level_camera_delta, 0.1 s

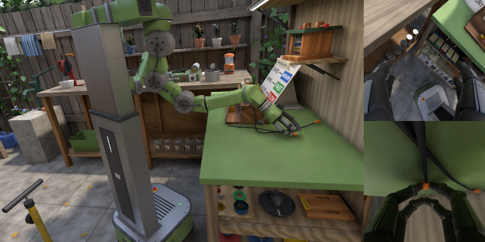R 458 425 798, 67 63 -39, 52 -1 86, 9, tips 18 -9 146, 18 16 146, -18 4 146, -18 -6 146. L -121 324 1595, 59 80 -1, 42 -32 -85, 126, tips 18 74 147, 18 -74 147, -18 -74 147, -18 74 147. Base. Camera 451, -4 38 92, 100 9 0

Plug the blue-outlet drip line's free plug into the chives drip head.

R498504500500500502491t500516492i500472487m500475485r500524486 L500500500 B500500500
